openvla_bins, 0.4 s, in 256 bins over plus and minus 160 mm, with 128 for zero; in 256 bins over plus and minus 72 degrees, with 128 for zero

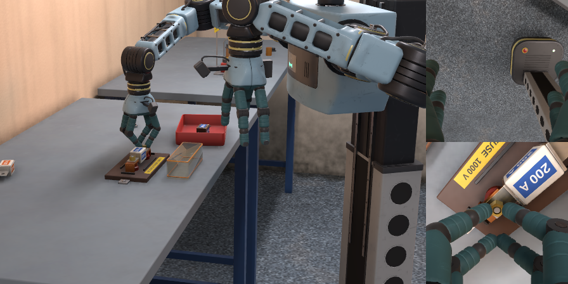R -192 0 1883, 0 95 30, -85 16 -51, 8, tips 18 -12 130, 19 13 130, -19 6 128, -19 -6 128. L 56 -26 1287, 0 95 30, -24 -29 93, 112, tips 19 66 131, 19 -66 131, -19 -66 131, -19 66 131. Base. Camera 1466, 0 -95 -30

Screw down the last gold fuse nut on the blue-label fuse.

140 129 128 128 214 155 0 128 128 128 128 128 128 128 128 128 128 128 128 128 128 128 128 128 128 255 128 128 128 128 128 128 128 128 128 128 128 128 128 128 128
